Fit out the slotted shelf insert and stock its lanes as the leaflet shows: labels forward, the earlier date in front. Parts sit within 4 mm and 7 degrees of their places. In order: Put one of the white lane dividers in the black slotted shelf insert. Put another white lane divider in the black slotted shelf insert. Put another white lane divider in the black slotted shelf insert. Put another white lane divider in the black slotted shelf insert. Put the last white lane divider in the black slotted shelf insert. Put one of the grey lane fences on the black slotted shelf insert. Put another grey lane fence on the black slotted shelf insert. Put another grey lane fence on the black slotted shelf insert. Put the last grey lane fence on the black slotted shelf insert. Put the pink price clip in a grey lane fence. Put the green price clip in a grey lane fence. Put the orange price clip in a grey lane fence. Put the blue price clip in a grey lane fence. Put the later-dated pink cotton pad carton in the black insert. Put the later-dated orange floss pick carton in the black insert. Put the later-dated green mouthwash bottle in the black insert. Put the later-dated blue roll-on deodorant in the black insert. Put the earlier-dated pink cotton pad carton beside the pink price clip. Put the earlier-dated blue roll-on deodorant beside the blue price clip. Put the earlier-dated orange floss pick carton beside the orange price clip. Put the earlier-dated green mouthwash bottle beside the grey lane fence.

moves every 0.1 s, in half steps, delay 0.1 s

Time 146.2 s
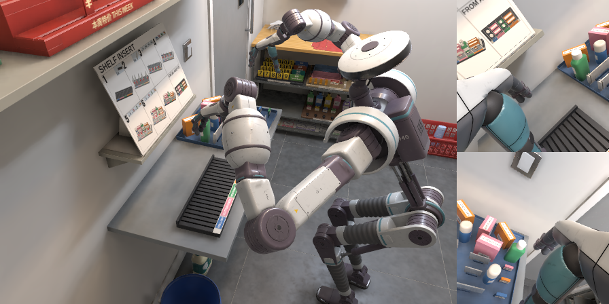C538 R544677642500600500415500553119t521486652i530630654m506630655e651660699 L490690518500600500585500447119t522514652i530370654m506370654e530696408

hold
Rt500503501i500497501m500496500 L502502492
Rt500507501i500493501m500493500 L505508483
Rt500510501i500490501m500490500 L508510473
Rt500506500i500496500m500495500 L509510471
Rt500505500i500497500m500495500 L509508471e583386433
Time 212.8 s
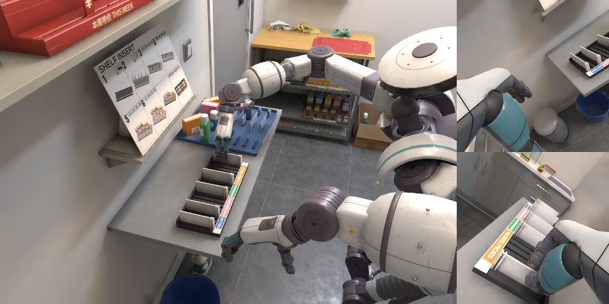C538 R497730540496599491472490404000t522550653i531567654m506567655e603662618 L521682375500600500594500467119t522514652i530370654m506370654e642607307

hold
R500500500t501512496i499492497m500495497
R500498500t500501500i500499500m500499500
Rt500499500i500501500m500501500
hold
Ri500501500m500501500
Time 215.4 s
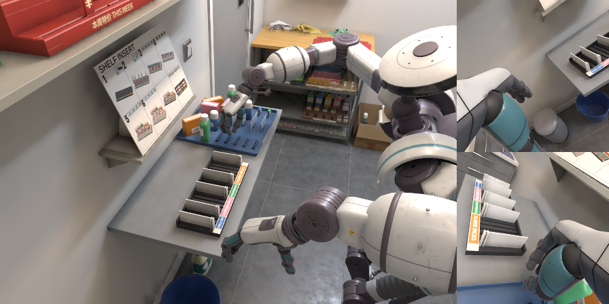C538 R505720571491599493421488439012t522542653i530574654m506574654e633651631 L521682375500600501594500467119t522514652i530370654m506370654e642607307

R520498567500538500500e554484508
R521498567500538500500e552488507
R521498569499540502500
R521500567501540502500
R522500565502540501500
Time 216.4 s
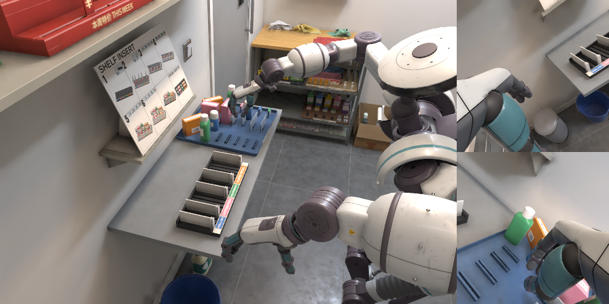C538 R514719606486599499401487503012t522542653i530574654m506574654e658651634 L521682375500600501594500467119t522514652i530370654m506370654e642607307

R525500562502538501500e529504500
R520506552502532501500
R514522536502524501500
R507528519502514501500
R502518507
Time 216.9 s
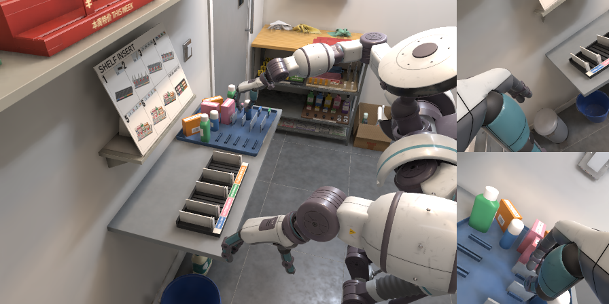C538 R519720620486599503406485531012t522542653i530574654m506574654e664652634 L521681375500600500594500467119t522514652i530370654m506370654e642607307

hold
hold
hold
R501520498
R501540496
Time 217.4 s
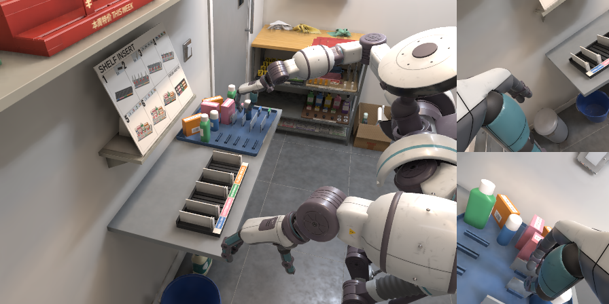C538 R520722621485599504407485534012t522542653i530574654m506574654e664653634 L521681375500600500594500467119t522514652i530370654m506370654e642607307

R501550498
R500540500t500501500i500499500m500499500
R502530501t500505500i500496500m500496500
R501520498500502500500
R501512498t500504500i500496500m500496500
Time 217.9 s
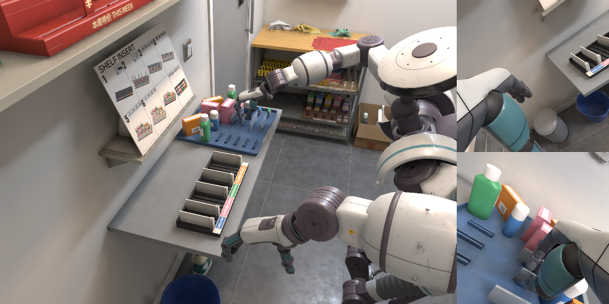C538 R520732620486599504407485534007t522545653i530572654m506572654e662655635 L521682375500600500594500467119t522514652i530370654m506370654e642607307

Rt500504500i500496500m500496500
Rt500504500i500496500m500496500
Rt500499500i500495500m500495500
Rt500507497i500495498m500498499
Rt502517494i500491496m500497498
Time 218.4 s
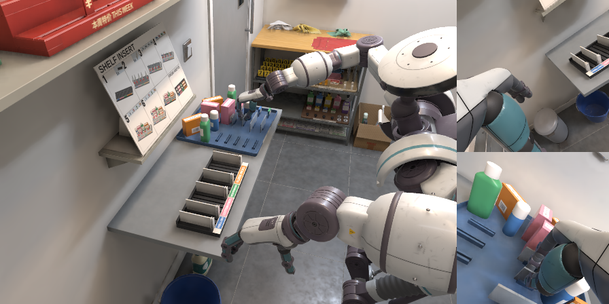C538 R520733620486599505407485534000t522546654i530567655m506567655e662656635 L521681375500600500594500467119t522514652i530370654m506370654e642607307

Rt503525490i499488494m500495496
R500486500
R500464500i499486494m500493496
R494450477t503521492i500486494m501493497e500482500
R488456438e481482501
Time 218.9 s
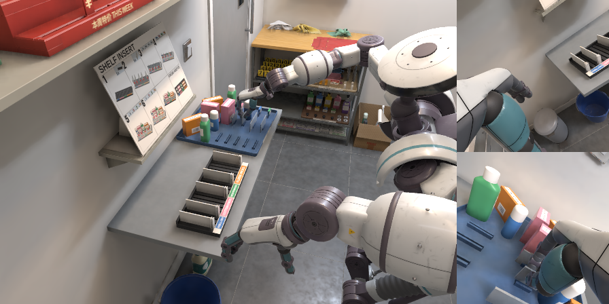C538 R520729620486599504407485534000t521550652i529567654m505568654e662655635 L521682375500600500594500467119t522514652i530370654m506370654e642607307

R481466404498498499500e460482500
R477476389e449484497
R475476388498498499500e440482497
R476478386e435484495
R476478386496498499500e430484491
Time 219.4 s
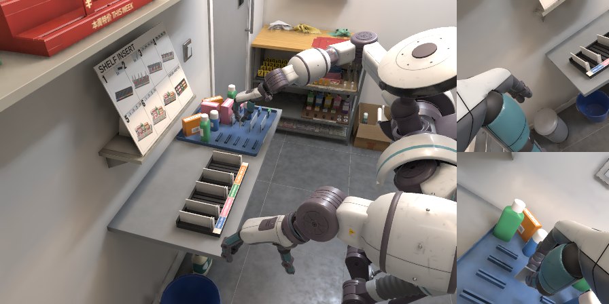C538 R515721596486599503407485534000t522550652i529567654m506568654e653651634 L521681375500600500594500467119t522514652i530370654m506370654e642607307

R476478386e424480488
R476478386496498499500e421480484
R476478386e418480481
R476478386498498499500e413474476
R476480386499498498500
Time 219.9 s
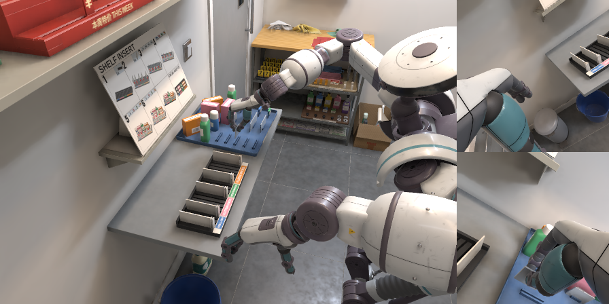C538 R510716567486599501406487533000t522550652i529567654m506568654e634646630 L521681375500600500594500467119t522514652i530370654m506370654e642607307

R476480386497498497500
R476484386e405482461
R476486386498498499500e403480454
R475486384498498501500e404480450
R477490384e405486446
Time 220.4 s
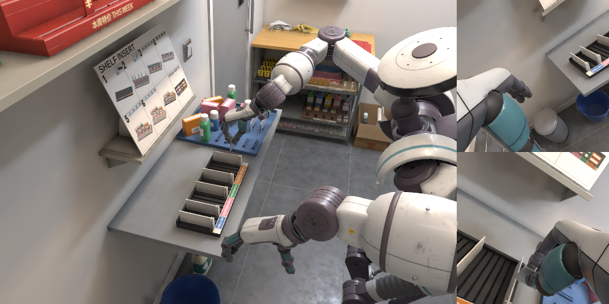C538 R505712538487599499406489532000t522550652i529567654m506568654e611641621 L521681375500600500594500467119t522514652i530370654m506370654e642607307

R477494384498498499500e405486440
R477496384498498499500e405492434
R477498384496498499500e410494431
R477498384e412496425
R478500385498498501500e416496420
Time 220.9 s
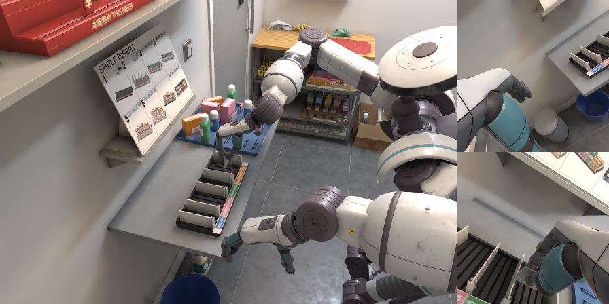C538 R499710508488599496405490531000t522550652i529567654m506568654e588638605 L521682375500600500594500467119t522514652i530370654m506370654e642607307

R478500385498498501500e421496417
R478498385e424498414
R478500385496498499500e427502409
R477498384e432506408
R478504385e437506406
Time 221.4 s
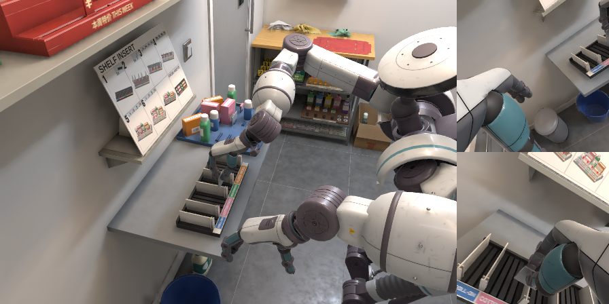C538 R494710479488599494405491530000t522550652i529567654m506568654e568637584 L521681375500600500594500467119t522514652i530370654m506370654e642607307

R478500385498498501500e442506403
R483510403e453512419
R487518431498498501500e469512445
R494526465e481518465
R497516489
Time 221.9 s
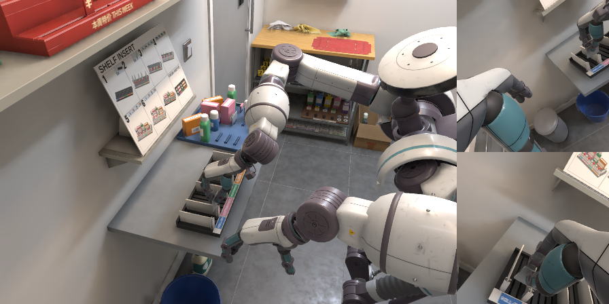C538 R490713455489599492405492529000t522550652i529567654m506568654e555639563 L521682375500600500594500467119t522514652i530370654m506370654e642607307

hold
hold
hold
hold
R501502498503500503500
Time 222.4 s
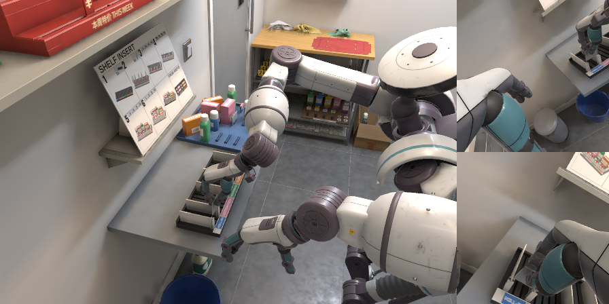C538 R490714455489599492405491529000t522550652i529567654m506568654e554641561 L521681375500600500594500467119t522514652i530370654m506370654e642607307

R501506498505500506500
R501508498
R500512500501500502500
R500512500
R501508502
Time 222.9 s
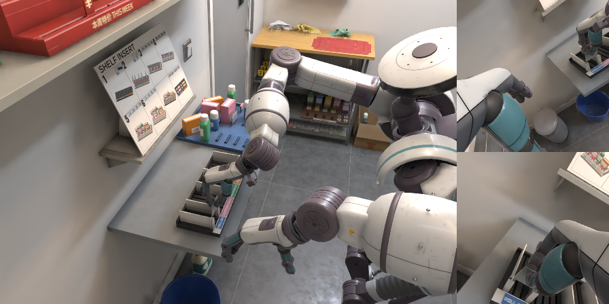C538 R490716455486599494405488529000t522550652i529567654m506568654e554641560 L521682375500600500594500467119t522514652i530370654m506370654e642607307

R502504507
R503506505
R501510502
R499512498502502499500
R497512497507502498500
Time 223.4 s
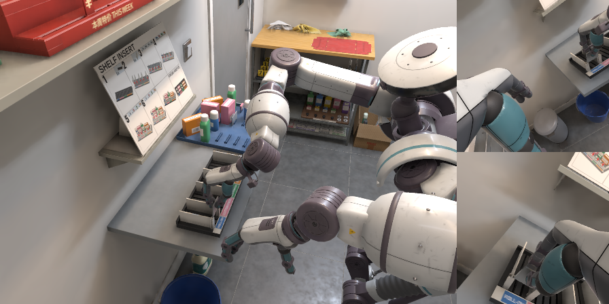C538 R491718456486599494405488529000t522550652i529567654m506568654e554643561 L521681375500600500594500467119t522514652i530370654m506370654e642607307

R498510493509500497500e491488474
R500510494511500497500
R500510494511500497500
R499514496509500497500
R499512498
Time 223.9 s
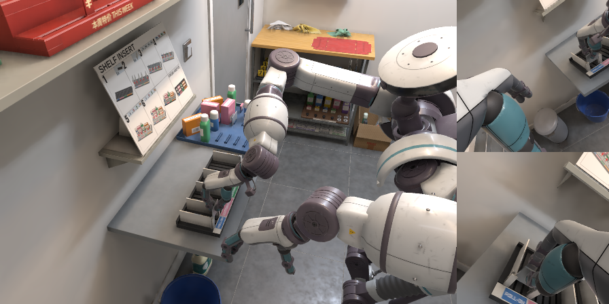C538 R490721455488599502405488528000t522550652i529567654m506568654e552641555 L521682375500600500594500467119t522514652i530370654m506370654e642607307

R500512500
R499512502
R500512500
R500512500
R500512500
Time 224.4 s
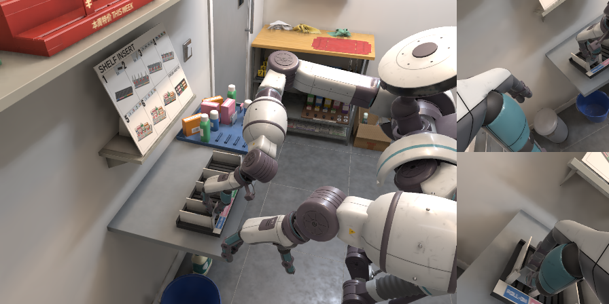C538 R490724454489599504405488528000t522550652i529567654m506568654e551643554 L521681375500600500594500467119t522514652i530370654m506370654e642607307

R500512500
R500512500
R500512500
R500514500e499502498
R500514500
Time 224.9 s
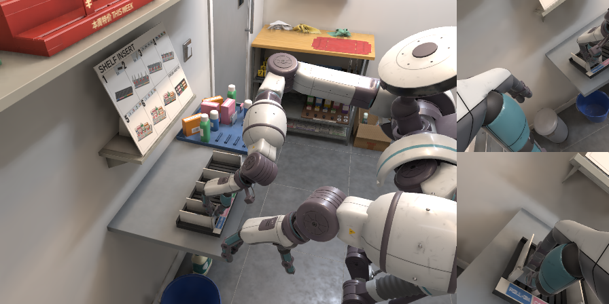C538 R490727454489599504405488528000t522550652i529567654m506568654e551645553 L521682375500600500594500467119t522514652i530370654m506370654e642607307

R500512500
R500508500
hold
R500502500
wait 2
R500498500t501511496i500492497m500496498
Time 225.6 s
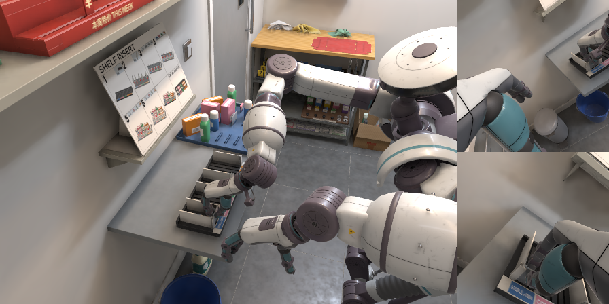C538 R490729454489599504405488528000t522550652i529567654m506568654e550646553 L521681375500600500594500467119t522514652i530370654m506370654e642607307

R500496500t500501500i500499500m500499500
Rt500499500i500501500m500501500
hold
Rt500500499i500501499m500501499
Rt500499500m500501500
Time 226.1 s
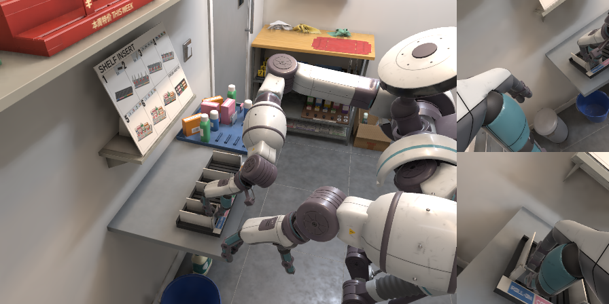C538 R490729454489599504405488528001t521547653i529569654m506569654e550646553 L521682375500600500594500467119t522514652i530370654m506370654e642607307

Rt500496500i500504500m500504500
hold
hold
Rt500498500i500502500
R500488500m500501500
R500468500
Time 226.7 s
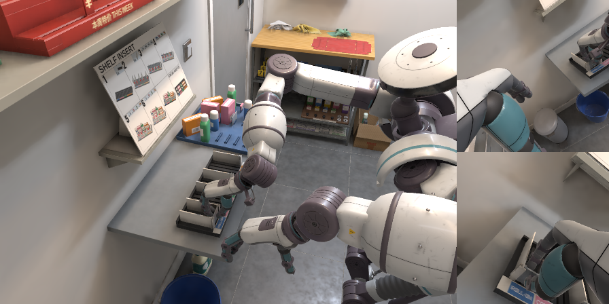C538 R490729454489599504405488528009t521543653i529573654m506573654e550646553 L521682375500600500594500467119t522514652i530370654m506370654e642607307

R500452513500504500500t500498501i500502501m500502501e509470513
R504452537500510500500e515468527
R505460566499518498500t500496500i500504500m500504500e522474546
R508474592499524498500e528482559
R505480608499530498500i500502500e532488566
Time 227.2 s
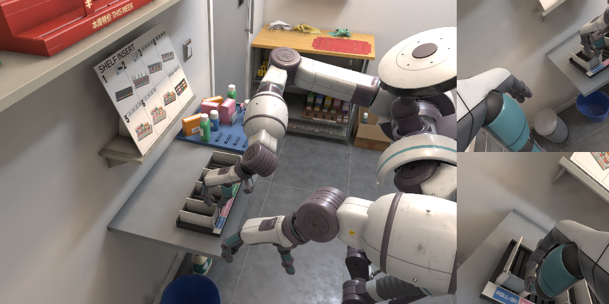C538 R491720461489599504407489534015t521540653i529576655m506576655e553640558 L521682375500600501594500467119t522514652i530370654m506370654e642607307

R506484612499532498500t500496500i500504500m500504500e533490562
R506484611499532498500e535492563
R504484610499532498500t500495500i500505500m500505500e538490562
R504484612499530498500t500497500i500502500m500502500e539490558
R503484614501530496500t500495500i500504500m500505500e540492556
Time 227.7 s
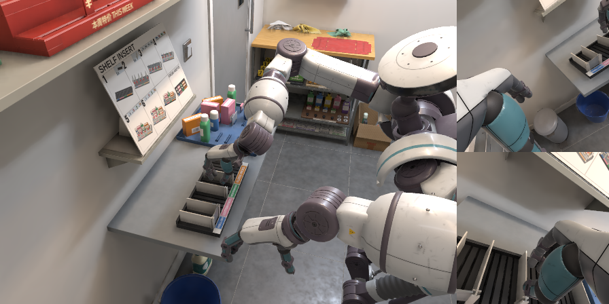C538 R492715488492600504419491557026t521535653i530582654m506582654e562638575 L521681375500600501594500467119t522514652i530370654m506370654e642607307

R503480614501530498500t500497500i500502500m500502500e540494554
R504482612499532498500t501495500i500505500m500505500e542498555
R504484612499532498500t501498500i500502500m500502500e545492553
R506488612499532498500t500495500i500505500m500505500e542500548
R506484612501530498500t500497500i500502500m500502500e544494547
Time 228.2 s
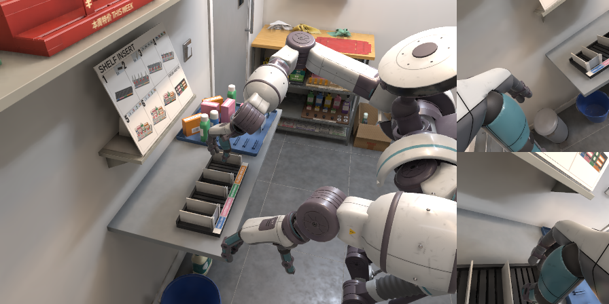C538 R492711517495600504437494577038t521529653i530587655m506587654e573637590 L521682375500600501594500467119t522514652i530370654m506370654e642607307

R506486612501530498500t500495500i500505500m500505500e543500544
R506492612501530498500t500498500i500502500m500502500e542504542
R506492612499532498500t500495500i500505500m500505500e542502540
R506492612498532499500t500497500i500502500m500502500e543500538
R508494613500532500500t500495500i500505500m500505500e541502536
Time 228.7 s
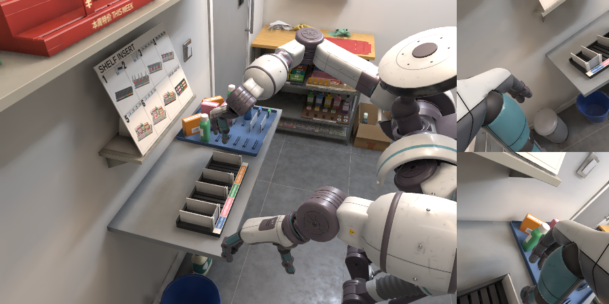C538 R493708545497600504459495591048t521524653i530592655m506592654e584637601 L521681375500600501594500467119t522514652i530370654m506370654e642607307

R508496611500530500500t500498500i500502500m500502500e538508532
R508500611500530500500t500495500i500505500m500505500e537508530
R508500611498530499500t500498500i500502500m500502500e534510527
R508500611500530500500t500495500i500505500m500504500e534504525
R508500611500530500500t500498500i500502500m500501500e529508521
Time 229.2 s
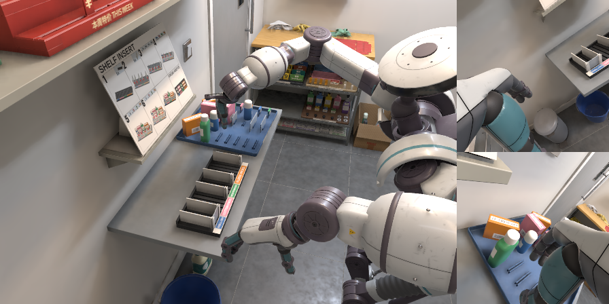C538 R495707574498600503485497599060t521518653i530598655m506598654e594638610 L521682375500600501594500467119t522514652i530370654m506370654e642607307

R509502609500532500500t500495500i500505500m500504500e526506518
R511502610498532499500t501498500i500502500m500502500e526510518
R509500609499530502500t501495500i500504500m500505500e524504516
R511502610500530500500t500498500i500501500m500502500
R509498607500530500500t500495500i500504500m500505500
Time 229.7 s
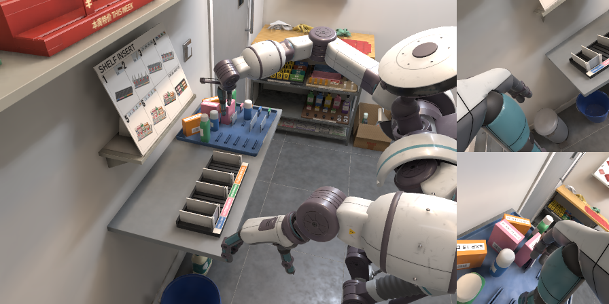C538 R497707601499600501512499599069t521514653i530603655m506603654e600640615 L521682375500600500594500467119t522514652i530370654m506370654e642607307

R510500605500530500500t500498500i500502500m500502500
R510504605499530502500t500495500i500505500m500504500e505510506
R508510590499526502500t500498500i500502500m500501500e499508502
R506522562500518500500t500495500i500504500m500504500e500508500
R505528533502510501500t500493500i500506500m500507500
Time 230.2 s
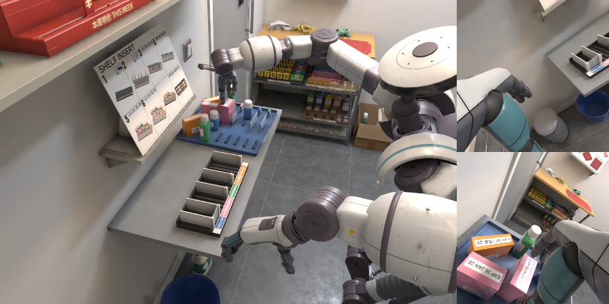C538 R499708628499600499537501593079t521508653i530608655m506608654e603643617 L521681375500600500594500467119t522514652i530370654m506370654e642607307

Rt500493500i500507500m500508500
hold
hold
Rt500499500
R500504500t500501500i500499500m500499500
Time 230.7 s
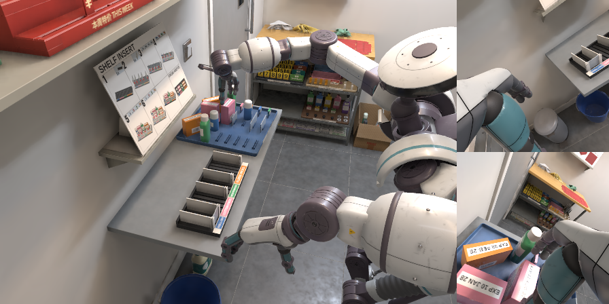C538 R499711632498600500541501591094t521501653i530615655m506616654e602644617 L521681375500600500594500467119t522514652i530370654m506370654e642607307

R500520500t500501500
R501536498t500503500m500498500
R501542498501502498500m500499500
R498536499t500507501i500496500m500498500
R498528499t500503500i500497500m500497500
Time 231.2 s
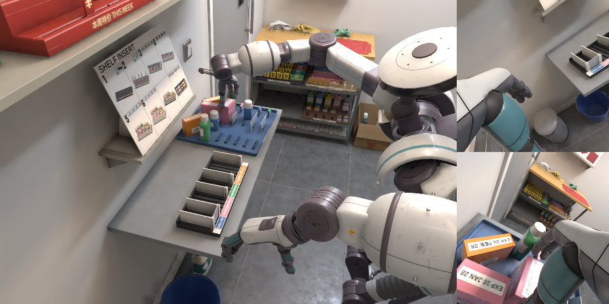C538 R499717631499600500541500591091t521503653i530614655m506614654e602647617 L521682375500600500594500467119t522514652i530370654m506370654e642607307

R500520500t500505500i500495500m500495500
R500510500i500495500m500495500
Rt500504500i500495500m500495500
Rt500502500i500499500m500499500
Rt500509500i500496500m500498500
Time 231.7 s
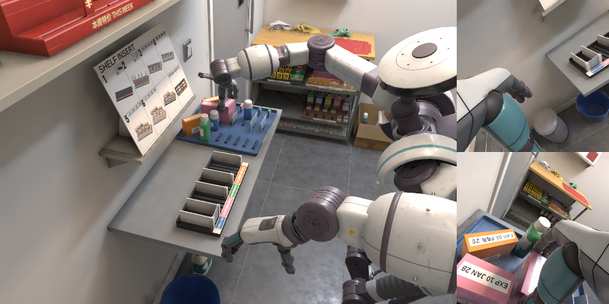C538 R499721632499600500542500591080t521509653i530609655m506609654e601649617 L521682375500600500594500467119t522514652i530370654m506370654e642607307

Rt500515500i500491500m500496500
Rt501517499i500490500m500495499
Rt501518499i500488500m500493499
R500488500
R500464500e504476499
R501438498500496500500
R504420493500490500500
R508430486500482500500
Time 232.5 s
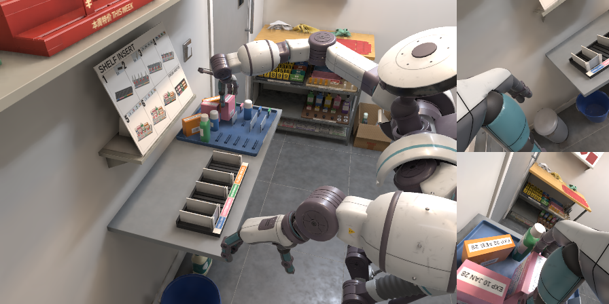C538 R499713631499600500540500592078t522510653i530608655m506609654e602646617 L521682375500600500594500467119t522514652i530370654m506370654e642607307

R510454480500472500500
R512482474501464498500e537486517
R513494471500460500500e542486519
R514498469500460500500
R516500469498460499500
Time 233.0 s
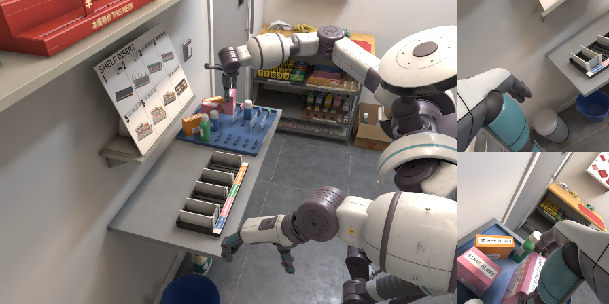C538 R502705625499600501514499599078t522510653i530608655m506609654e610640621 L521682375500600500594500467119t522514652i530370654m506370654e642607307

R513494471500460500500
R514498473498462499500
R514500473498462501500
R514498473498460501500e549496517
R516498476499460502500
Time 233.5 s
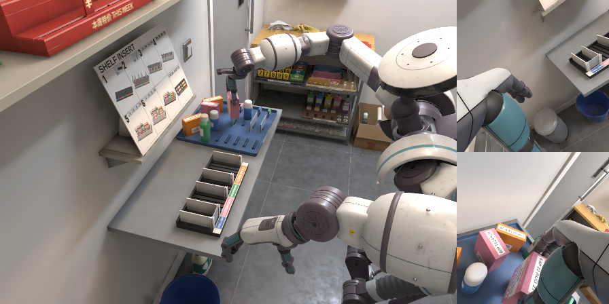C538 R506704618499600501479499598078t522510653i530608655m506609654e621641625 L521682375500600501594500467119t522514652i530370654m506370654e642607307

R514496475500460500500
R514498475498462499500
R513496477498460499500
R513498479498460501500
R513498479498460501500
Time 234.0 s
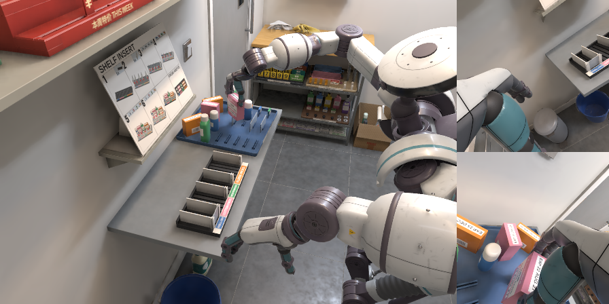C538 R509704612499600501447499585078t522510653i530608655m506609654e632642629 L521682375500600501594500467119t522514652i530370654m506370654e642607307

R513498479498462501500e541502508
R512500481498462499500 Le500500500
R510514482498464499500e535510509
R507536483498468501500e529524509
R507564490498476499500e519532508
